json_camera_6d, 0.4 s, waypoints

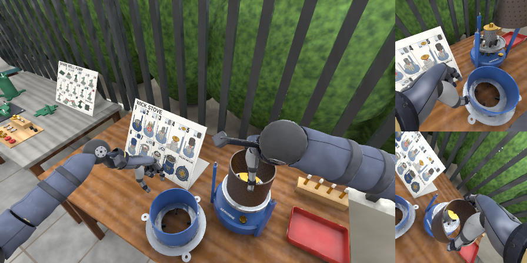R 141 98 525, 0 76 65, 16 -64 75, 96, tips 16 -18 120, 21 113 120, 4 113 122, -13 109 121, -28 106 102. L -149 180 674, 32 88 36, -67 47 -58, 28, tips 15 -17 125, 15 -77 126, 6 -43 75, -10 -40 66, -21 -39 59. Base. Head 16 40. Camera 762, 0 -76 -65
{"right": {"position": [0.141, 0.098, 0.525], "rotation": [-0.988, -0.100, 0.121, 0.157, -0.641, 0.751], "gripper": 0.096, "thumb": [0.016, -0.018, 0.120], "index": [0.021, 0.113, 0.120], "middle": [0.004, 0.113, 0.122], "ring": [-0.013, 0.109, 0.121], "little": [-0.028, 0.106, 0.102]}, "left": {"position": [-0.149, 0.180, 0.674], "rotation": [0.675, 0.056, -0.736, -0.667, 0.473, -0.575], "gripper": 0.028, "thumb": [0.015, -0.017, 0.125], "index": [0.015, -0.077, 0.126], "middle": [0.006, -0.043, 0.075], "ring": [-0.010, -0.040, 0.066], "little": [-0.021, -0.039, 0.059]}, "base": [0.000, 0.000, 0.000], "head": [0.286, 0.702]}

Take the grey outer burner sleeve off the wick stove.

{"right": {"position": [0.110, 0.164, 0.484], "rotation": [-0.988, -0.098, 0.121, 0.156, -0.636, 0.756], "gripper": 0.096, "thumb": [0.012, -0.002, 0.124], "index": [0.021, 0.100, 0.124], "middle": [0.004, 0.103, 0.123], "ring": [-0.011, 0.103, 0.123], "little": [-0.028, 0.106, 0.102]}, "left": {"position": [-0.149, 0.180, 0.674], "rotation": [0.675, 0.056, -0.736, -0.667, 0.473, -0.575], "gripper": 0.027, "thumb": [0.015, -0.017, 0.125], "index": [0.015, -0.076, 0.126], "middle": [0.006, -0.043, 0.075], "ring": [-0.010, -0.040, 0.066], "little": [-0.021, -0.039, 0.060]}, "base": [0.000, 0.000, 0.000], "head": [0.286, 0.702]}
